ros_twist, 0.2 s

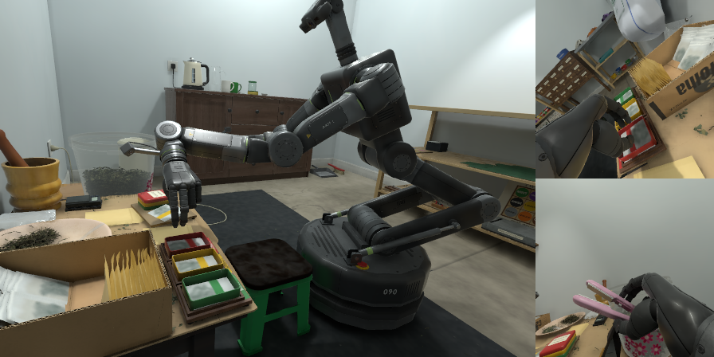R 752 -177 160, 35 89 -30, 78 -10 61, 36, tips 13 20 124, 24 72 125, 6 71 125, -10 41 61, -21 40 55. L 666 405 88, -10 21 -97, 39 -89 -24, 20, tips 15 -29 124, 24 -64 125, 7 -64 125, -10 -40 66, -21 -39 59. Base. Camera 538 1031 379, -11 -95 -28, -99 9 8

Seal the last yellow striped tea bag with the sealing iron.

right_twist: {linear: {x: 0.000, y: 0.000, z: 0.000}, angular: {x: 0.00, y: 0.00, z: 0.00}}
right_gripper: {position: 0.021}
right_thumb: {thumb_x: 0.000, thumb_y: 0.000, thumb_z: 0.000}
right_index: {index_x: 0.000, index_y: 0.000, index_z: 0.000}
right_middle: {middle_x: 0.000, middle_y: 0.000, middle_z: 0.000}
right_ring: {ring_x: 0.000, ring_y: 0.000, ring_z: 0.000}
right_little: {little_x: 0.000, little_y: 0.000, little_z: 0.000}
left_twist: {linear: {x: 0.000, y: -0.002, z: 0.008}, angular: {x: 0.00, y: 0.00, z: 0.00}}
left_gripper: {position: 0.020}
left_thumb: {thumb_x: 0.000, thumb_y: 0.000, thumb_z: 0.000}
left_index: {index_x: 0.000, index_y: 0.000, index_z: 0.000}
left_middle: {middle_x: 0.000, middle_y: 0.000, middle_z: 0.000}
left_ring: {ring_x: 0.000, ring_y: 0.000, ring_z: 0.000}
left_little: {little_x: 0.000, little_y: 0.000, little_z: 0.000}
cmd_vel: {linear: {x: 0.000, y: 0.000}, angular: {z: 0.00}}
